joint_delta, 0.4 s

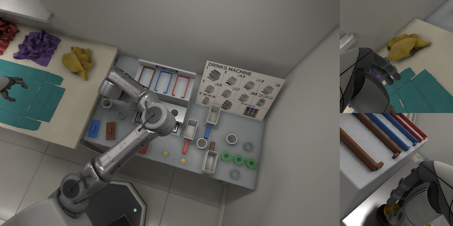R joints 95 113 -113 108 -105 99 -40, 324 -642 187, -1 -5 -100, -64 -77 4, 7, tips 17 39 134, 26 62 136, 7 62 134, -12 46 60. L joints 89 18 -63 72 80 -62 10, 715 -175 269, 0 0 -100, -47 88 0, 67, tips 12 -9 134, 26 -92 136, 7 -93 135, -11 -44 71. Torso joints 631. Base. Camera -123 -491 1271, 26 -20 -94, -62 -78 0

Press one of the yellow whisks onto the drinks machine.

R493494495496501488504493t499509497i498492497m500498499r500500501 L501498500497500500499499t500500500i500500500m500500500r500500500 B500500500
